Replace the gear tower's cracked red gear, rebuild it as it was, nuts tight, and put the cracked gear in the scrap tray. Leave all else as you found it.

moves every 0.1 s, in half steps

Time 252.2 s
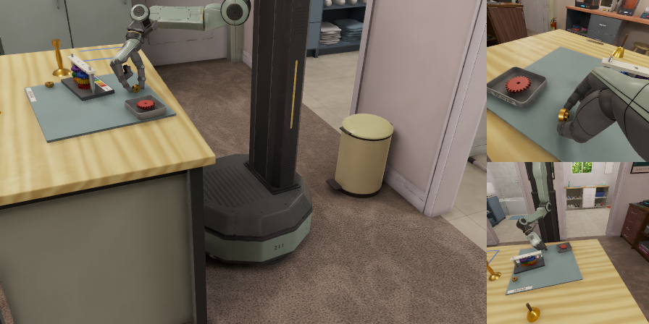C531 R407656635532587462422501437015t518531649i521577650m509553578r487551569e494596671

R498504507475516484500r500499503
R500504506476514486500
R499504504480512486500
R500502502485508491500m499500501
R500500502493504496500
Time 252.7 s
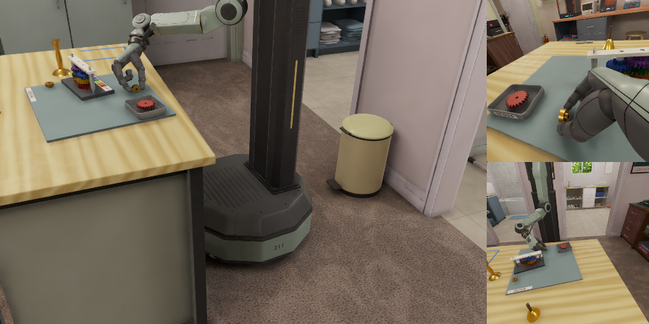C531 R407656636537572441415500447014t518531649i521577650m508552580r487550572e491596672

hold
hold
hold
R500502500
R500506500
hold
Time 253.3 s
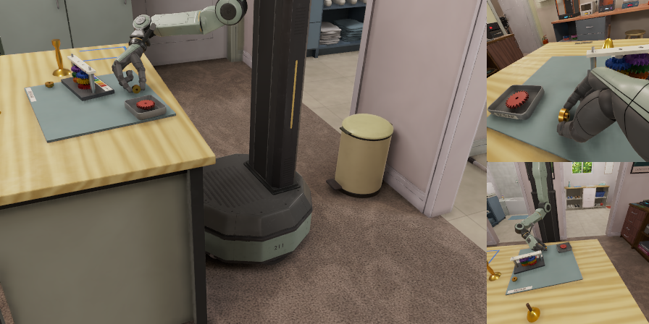C531 R407657636537571440415500448014t518531649i521577650m508552581r487550572e491596672

R500502500
hold
hold
Rt501504499i500497499
Rt500501500i500499500
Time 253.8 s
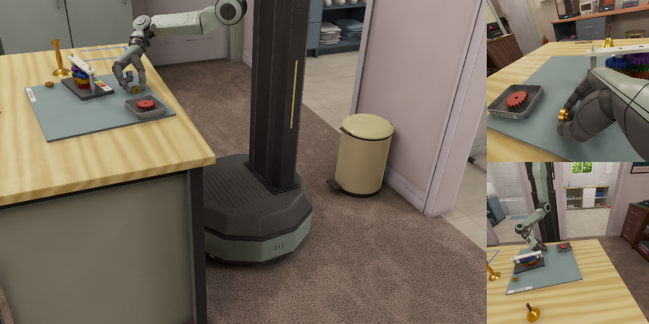C531 R407657636537571440415500448014t518531649i521577650m508552581r487550572e491596672

Rt500499500i500501500
hold
Rt500499500i500501500
Rt500499500i500501500
Rt500497500i499503500
